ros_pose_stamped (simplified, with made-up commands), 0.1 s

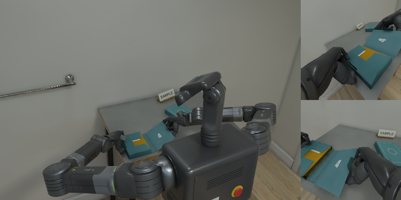R 519 -138 24, 4 53 -85, 100 -2 4, 27, tips 16 18 106, 16 76 107, 6 43 74, -10 40 66, -21 39 60. L 530 92 18, 1 -48 -88, -87 43 -25, 27, tips 16 -18 107, 16 -76 107, 6 -44 75, -10 -40 66, -21 -39 59. Base. Camera -581 545 1073, 74 -39 -55, -45 -89 3
right_pose: {position: {x: 0.5194, y: -0.1378, z: 0.0237}, orientation: {x: -0.684, y: -0.675, z: -0.211, w: 0.181}}
right_gripper: {position: 0.0269}
right_thumb: {thumb_x: 0.0164, thumb_y: 0.0177, thumb_z: 0.1063}
right_index: {index_x: 0.0165, index_y: 0.0760, index_z: 0.1073}
right_middle: {middle_x: 0.0064, middle_y: 0.0432, middle_z: 0.0743}
right_ring: {ring_x: -0.0099, ring_y: 0.0400, ring_z: 0.0662}
right_little: {little_x: -0.0213, little_y: 0.0390, little_z: 0.0597}
left_pose: {position: {x: 0.5301, y: 0.0923, z: 0.0176}, orientation: {x: 0.485, y: -0.838, z: 0.219, w: 0.118}}
left_gripper: {position: 0.0270}
left_thumb: {thumb_x: 0.0158, thumb_y: -0.0180, thumb_z: 0.1067}
left_index: {index_x: 0.0161, index_y: -0.0762, index_z: 0.1075}
left_middle: {middle_x: 0.0060, middle_y: -0.0440, middle_z: 0.0746}
left_ring: {ring_x: -0.0099, ring_y: -0.0401, ring_z: 0.0663}
left_little: {little_x: -0.0210, little_y: -0.0388, little_z: 0.0594}
base: {forward: 0.0000, left: 0.0000, turn_left: 0.000}

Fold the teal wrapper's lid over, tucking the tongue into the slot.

right_pose: {position: {x: 0.5215, y: -0.0982, z: 0.0308}, orientation: {x: -0.682, y: -0.676, z: -0.212, w: 0.179}}
right_gripper: {position: 0.0267}
right_thumb: {thumb_x: 0.0165, thumb_y: 0.0174, thumb_z: 0.1062}
right_index: {index_x: 0.0163, index_y: 0.0754, index_z: 0.1076}
right_middle: {middle_x: 0.0065, middle_y: 0.0432, middle_z: 0.0749}
right_ring: {ring_x: -0.0100, ring_y: 0.0399, ring_z: 0.0663}
right_little: {little_x: -0.0210, little_y: 0.0389, little_z: 0.0602}
left_pose: {position: {x: 0.5276, y: 0.0930, z: 0.0086}, orientation: {x: 0.488, y: -0.838, z: 0.211, w: 0.124}}
left_gripper: {position: 0.0263}
left_thumb: {thumb_x: 0.0159, thumb_y: -0.0180, thumb_z: 0.1066}
left_index: {index_x: 0.0151, index_y: -0.0750, index_z: 0.1089}
left_middle: {middle_x: 0.0060, middle_y: -0.0434, middle_z: 0.0743}
left_ring: {ring_x: -0.0093, ring_y: -0.0402, ring_z: 0.0663}
left_little: {little_x: -0.0215, little_y: -0.0388, little_z: 0.0593}
